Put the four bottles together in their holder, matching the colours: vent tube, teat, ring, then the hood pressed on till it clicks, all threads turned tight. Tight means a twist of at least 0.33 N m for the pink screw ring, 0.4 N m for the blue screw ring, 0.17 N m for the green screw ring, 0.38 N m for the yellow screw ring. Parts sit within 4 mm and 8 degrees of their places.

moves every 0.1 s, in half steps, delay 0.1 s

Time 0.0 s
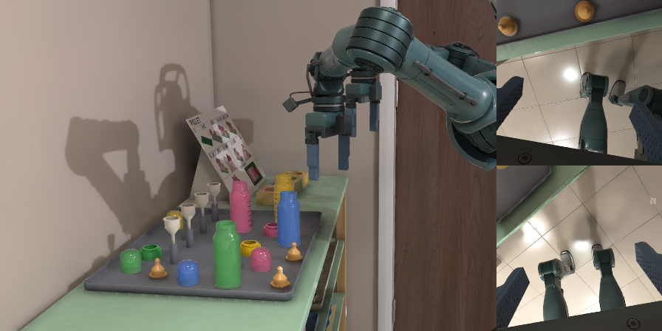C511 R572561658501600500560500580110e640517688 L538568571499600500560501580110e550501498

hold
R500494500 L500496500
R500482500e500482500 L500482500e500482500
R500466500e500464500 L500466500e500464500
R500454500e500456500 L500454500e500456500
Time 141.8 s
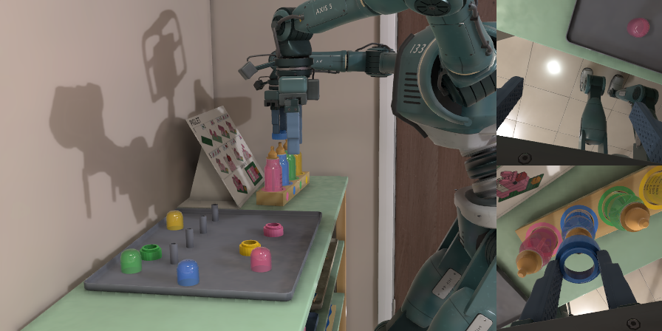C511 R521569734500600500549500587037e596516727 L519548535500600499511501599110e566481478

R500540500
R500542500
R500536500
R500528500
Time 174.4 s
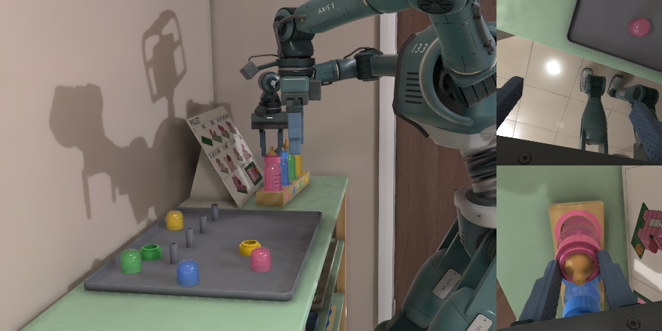C511 R514584715501600501401501516037e587519724 L519548534499600500511500599110e566480478

R503504503499504503512
R503496501 L497500503
R500488500501502502505
R499466498
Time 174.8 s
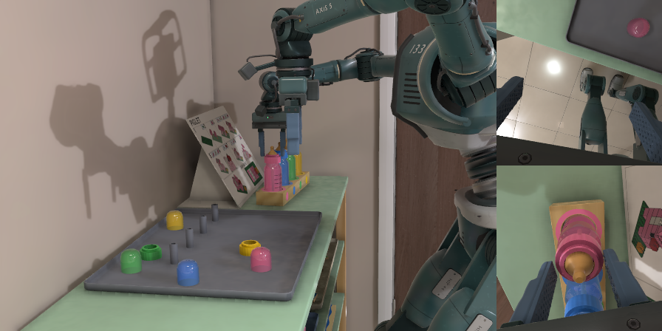C511 R515583716500600500401500517049e589519725 L519548535500600499511501599110e566481478

R499450496501498502500
R498446484500478500500
R495452465500456500500
R490472446500432500500
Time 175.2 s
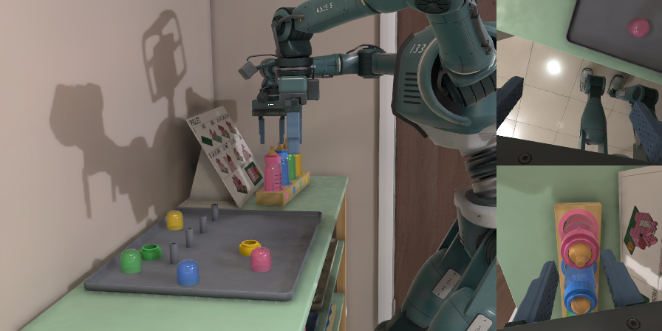C511 R514573713499600500400499506045e589517725 L519548535500600499511501599110e566481478

R488494436500414500500e477492492
R488510430502408499500e468494489
R488516430502408499500
R488520430500410500500
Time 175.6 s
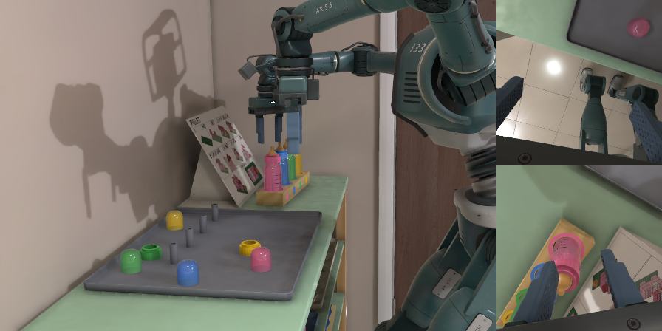C511 R512572699499600500417500445045e584515723 L519548535500600499511501599110e566480478

R489524432500410500500
R487524434500410500500
R487524434500412500500
R489524432500412500500e462502478 Le501500502
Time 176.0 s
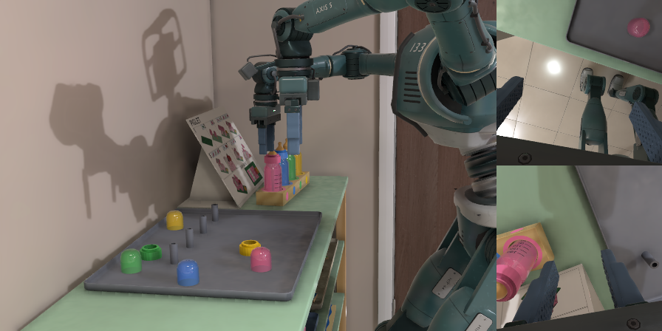C511 R510577684500600500471500404045e577517720 L519548535500600499511501599110e566480478

R489524432502410499500
R487522434502412499500
R487524432500410500500
R489526432500410500500
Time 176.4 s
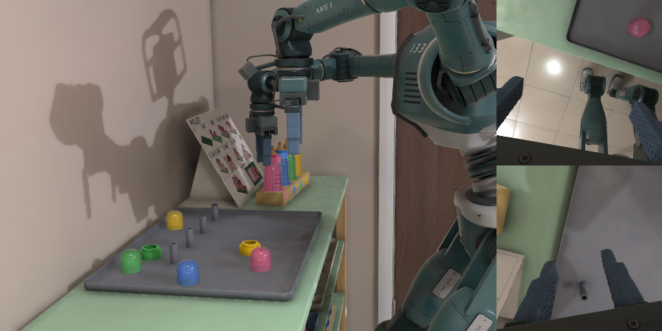C511 R507582669500600501537501407045e568518715 L519548535500600499511501599110e566480478

R489524432500410500500
R487524434500412500500e461504466
R487524434500412500500
R487522434500410500500
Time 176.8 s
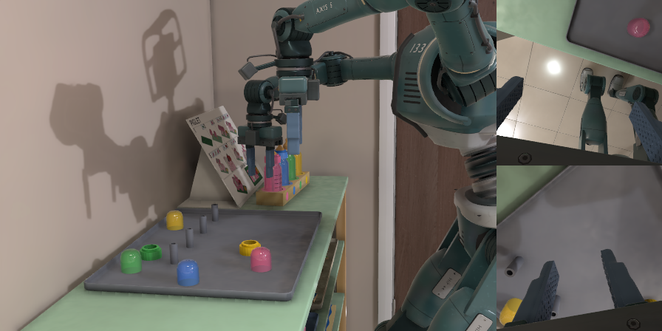C511 R505587654500600500587500451045e559520707 L519548535500600499511501599110e566480478

R489524432500410500500
R489524432501412502500
R489524432501410502500
R489524432500408500500
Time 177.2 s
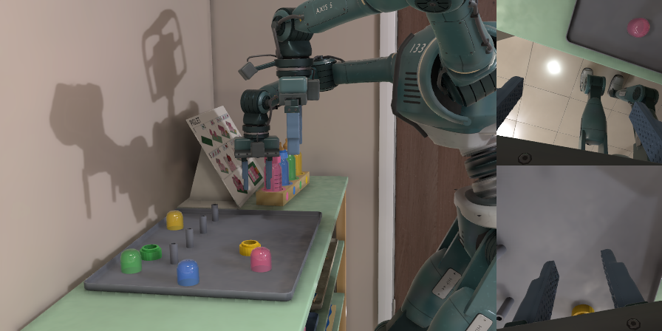C511 R503592639499600500599501517045e551523697 L519548535500600499511501599110e566480478

R487522434502412499500
R489524433502410499500
R489524433500410500500
R489524433500410500500
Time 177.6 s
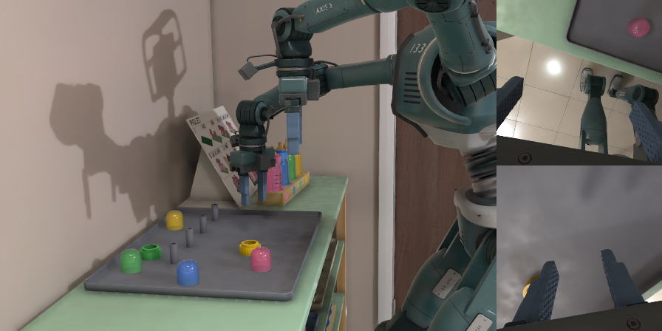C511 R500598624500600500566500576045e543526685 L519548535500600499511501599110e566480478

R489522432500410500500
R489524432500410500500
R489524432500410500500
R487524432501410502500
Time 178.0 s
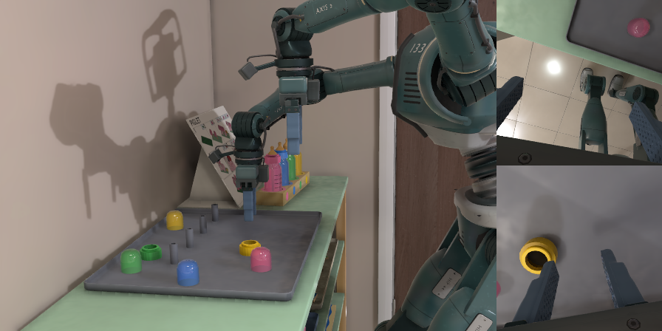C511 R498603609500600500504500600045e539529672 L519548535500600499511501599110e566480478

R488522436501416502500
R493522453500438500500
R496522474500464500500
R496514491500484500500
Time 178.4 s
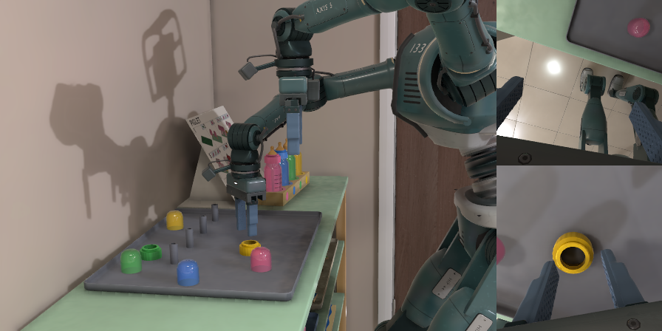C511 R496608597500600500452500588045e537532658 L519548535500600499511501599110e566480478

R499506498
hold
R500500500
R500500500
R506510500
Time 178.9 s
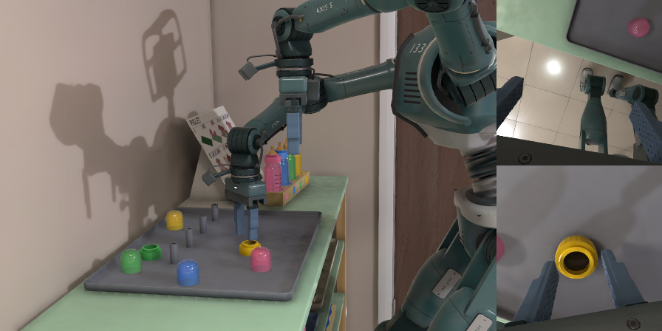C511 R496609596500600500448500586045e537533656 L519548535500600499511501599110e566480478

R513520499
R510524498
R504520499
R500512500
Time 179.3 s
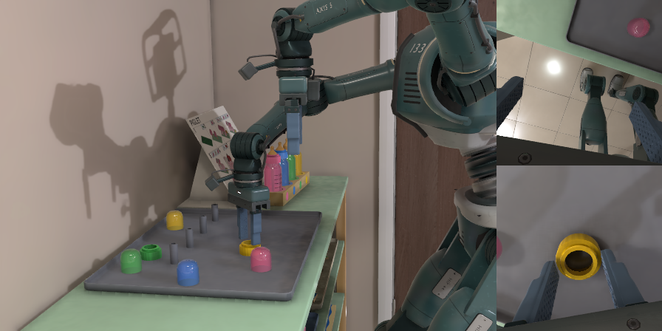C511 R498612596500600500449500586045e537535656 L519548535500600499511501599110e566480478

R501504502
hold
hold
R500502500500500500487
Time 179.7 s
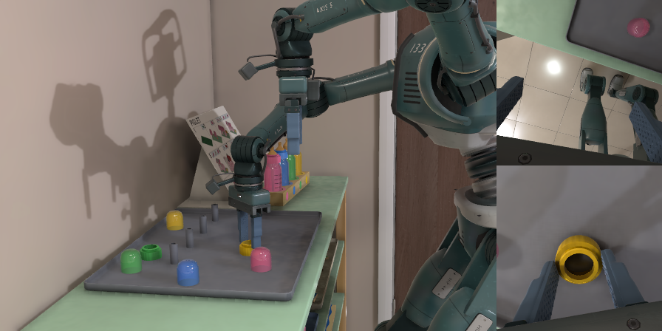C511 R498614596500600500449500586045e537536656 L519548535500600499511501599110e566480478

hold
hold
hold
R501498502
R501476508500502500492
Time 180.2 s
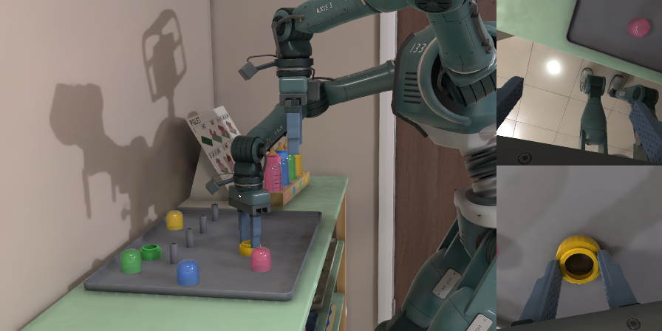C511 R498614596500600500449500586037e537536656 L519548535500600499511501599110e566480478

R503452518500504500500
R509444546500512500500
R516448575500520500500
R521454593500524500500
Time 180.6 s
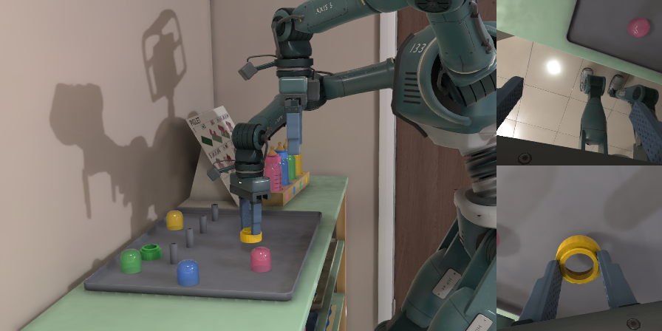C511 R499606601499600500452500588037e537531663 L519548535500600499511501599110e566480478

R521460595500526500500
R521464595499526498500e530468585
R520464597499526498500
R520462597502526499500
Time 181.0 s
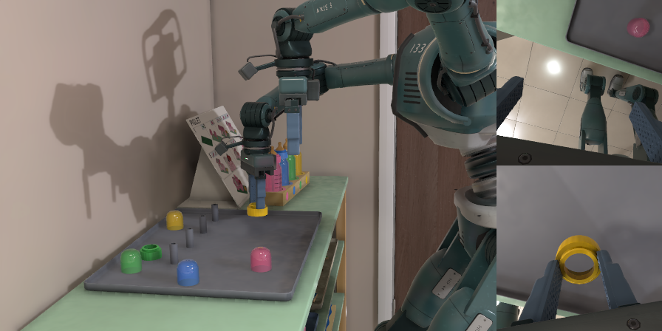C511 R503596622499600500470500595037e543524684 L519549535500600499511501599110e566480478

R521462595502524499500
R521462595499524498500
R521462599499526498500
R521462599500526500500
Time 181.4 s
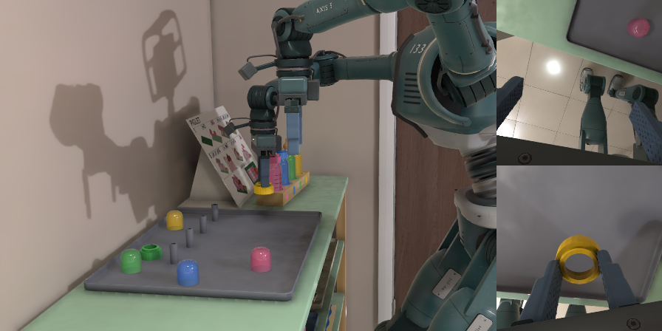C511 R507588643499600500489500599037e554519701 L519548535500600499511501599110e566480478

R522464596500526500500
R521464595502526499500
R520464595502524499500
R520462597500526500500
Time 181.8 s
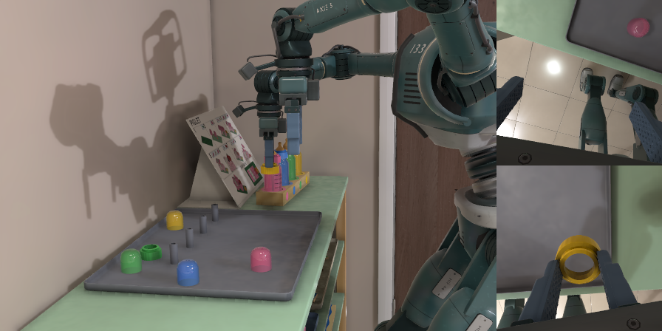C511 R512580665499600500509500600037e568516715 L519548535500600499511501599110e566480478

R521462595499526498500e562486532
R521464595500524500500e559484526
R520464597500526500500
R522470601500526500500
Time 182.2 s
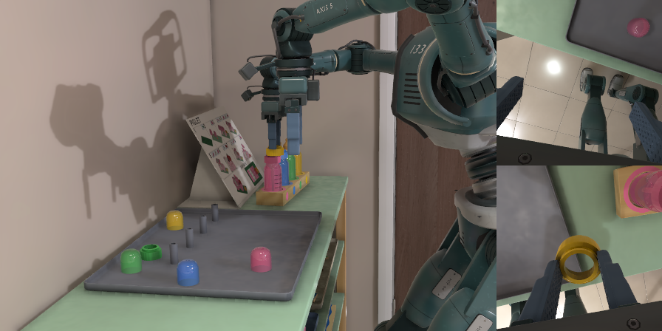C511 R516571686499600500528500596037e582513722 L519549535500600499511501599110e566481478

R522476601500526500500
R522486601502528499500
R522494603502528499500
R522498603500526500500
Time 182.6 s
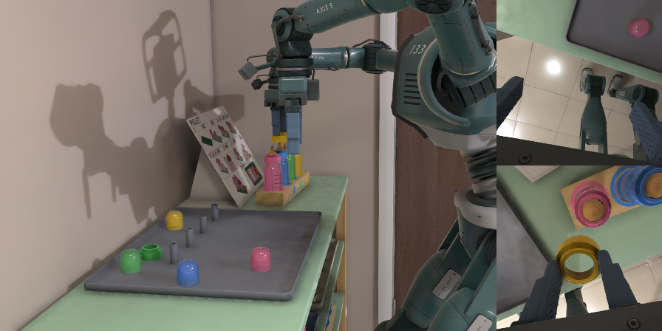C511 R521566708499600500547501588037e594514726 L519548535500600499511501599110e566481478

R523500605500526500500
R522502601500528500500
R522500601502528499500
R522500603502528499500
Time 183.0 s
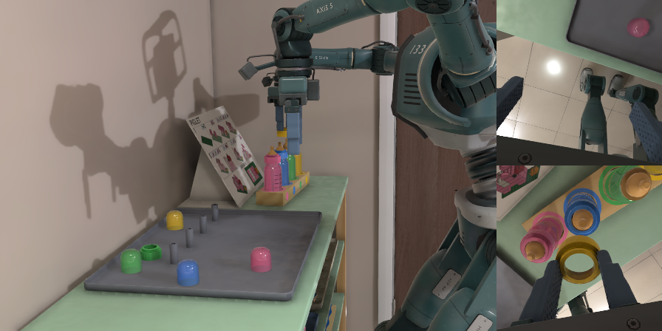C511 R525566731499600499564501577037e601515728 L519548535500600499511501599110e566481478

R522500603500528500500e502496499
R523500605500528500500e493494498
R522500601502526499500e481494496
R519502593502524499500e472494494
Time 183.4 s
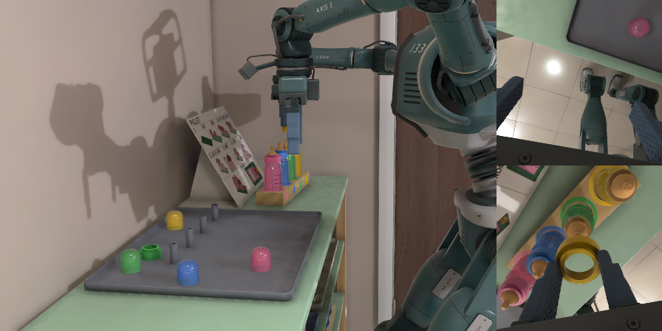C511 R530566754499600499579501561037e601515728 L519548535500600499511501599110e566480478

R515504582503522501500
R509510557503514501500
R505516530502508499500
R500512511
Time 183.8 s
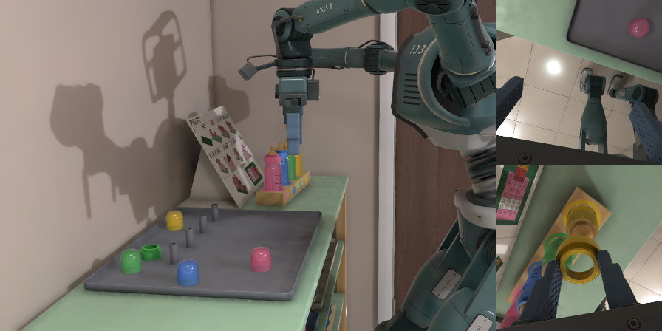C511 R534567771499600500588501548037e595514727 L519548535500600499511501599110e566481478

R499504503500500500500
hold
hold
hold
R499526498
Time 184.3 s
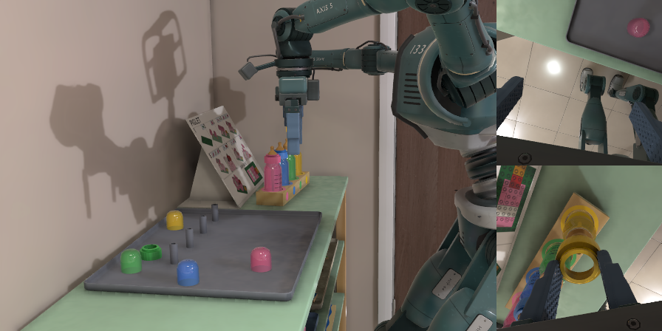C511 R534569773500600500588500547037e593515726 L519548535500600499511501599110e566481478

R500550500
R503552501
R500542500
R500532500
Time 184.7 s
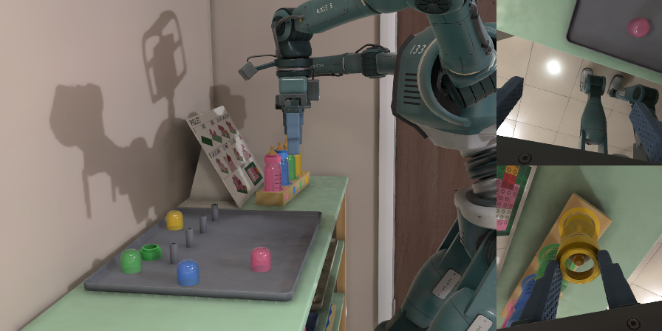C511 R534577773500600500588500547037e593517726 L519548535500600499511501599110e566481478

R498520501
R498508501
hold
R500500500
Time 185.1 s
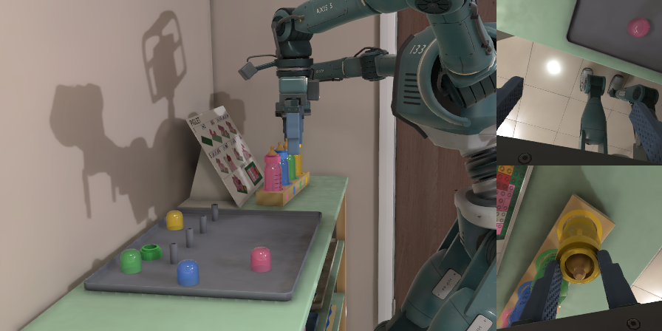C511 R534582773500600500588500547037e592519726 L519548535500600499511501599110e566481478

hold
R500502500500500500490
R500508500
R500516500500508500500
R500514500500546500500
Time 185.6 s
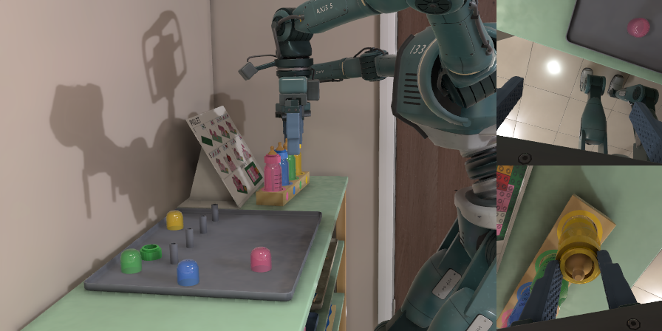C511 R534583773500600500589500546037e592519726 L519548535500600499511501599110e566481478

R500514500498588501500
R500516500498608501500
R500516500498612501500
R500516500498610501500
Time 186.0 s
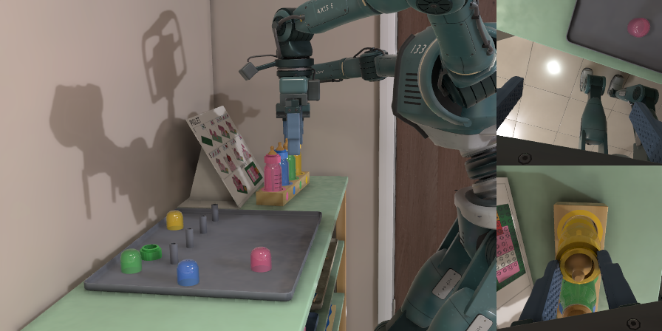C511 R534583772500600501599500484037e592519726 L519549535500600500511500599110e566480478

R501518502499610503500
R499518503499612503500
R499518503498612501500e500496500
R499518503500610500500
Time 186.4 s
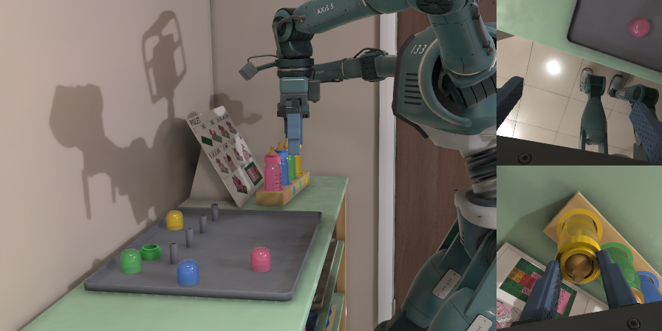C511 R534583772500600500554500416037e592519726 L519549534500600500511500599110e566481478

R501520502500610500500
R501520502500610500500
R501520504500614500500
R501522504498612501500
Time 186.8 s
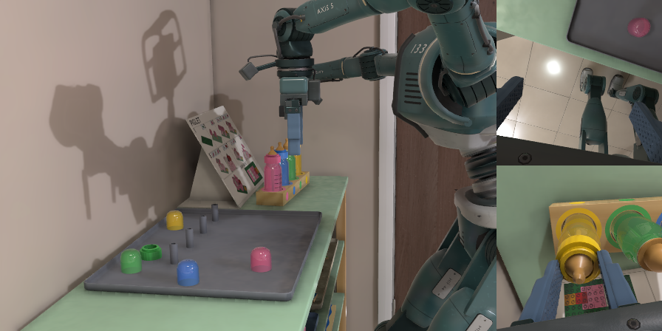C511 R534583772500600500475500403037e592519726 L519549534500600500511500599110e566480478

R501522502498612501500
R501522502500612500500
R501522502498610501500
R501524502498614501500
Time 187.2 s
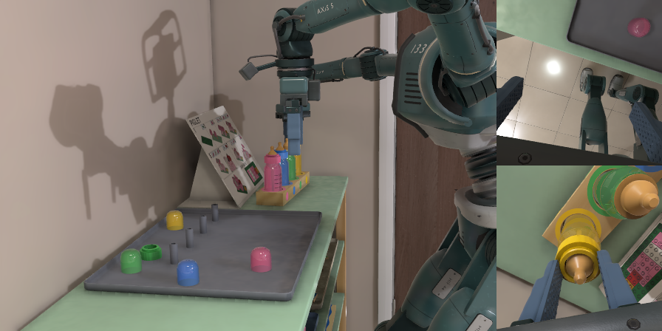C511 R534583772500600501412500453037e592519726 L519549534500600500511500599110e566480478

R501524502498612501500
R499524503498612501500
R499526503498612501500e497500499
R501526502498610501500e499496503
